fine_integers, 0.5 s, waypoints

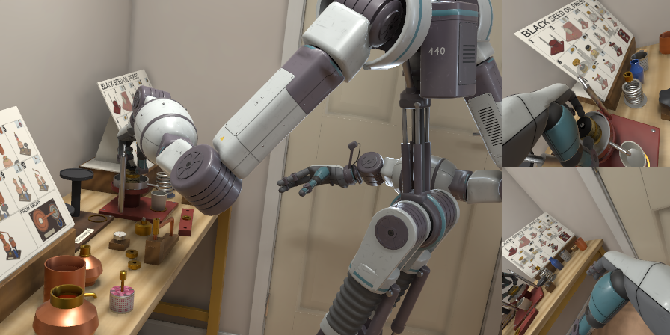R 390 -166 68, 37 83 -42, 87 -46 -16, 119, tips 21 -14 152, 30 130 154, 6 130 154. L 677 241 108, 0 -1 -100, -98 18 -1, 31, tips 25 -23 134, 25 -92 136, 9 -56 80. Base. Camera -663 1419 634, 59 -76 -26, -77 -63 11
38985,-16607,6785,-19398,-10384,-11096,11900,2135,-1361,15190,2993,12965,15358,578,13030,15449,67704,24134,10825,20139,-24111,105,3067,2456,-2297,13381,2503,-9223,13560,871,-5584,8011,0,0,0

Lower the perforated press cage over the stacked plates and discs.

38987,-16606,6788,-19397,-10384,-11096,11900,2124,-1353,15192,2996,12954,15362,572,13022,15453,67677,24153,14237,20138,-24111,104,2922,2453,-2402,13377,2508,-9170,13553,870,-5403,9283,-5,-10,1
